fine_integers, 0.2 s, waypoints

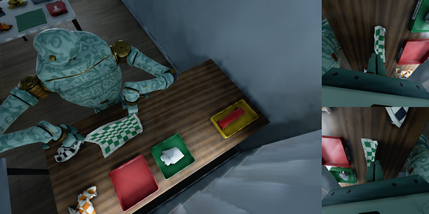R 399 -166 231, 3 24 -97, -95 -28 -10, 2. L 398 123 231, 4 -25 -97, 97 -23 9, 2. Base. Camera 763 118 1005, -37 21 -91, 50 87 0
39921,-16621,23074,-23480,17375,1779,179,39833,12346,23084,22960,17960,-1856,206,0,0,0

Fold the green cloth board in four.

38735,-16665,21530,-23458,17970,2399,330,38684,12374,21543,22982,18608,-2424,345,9,-7,3
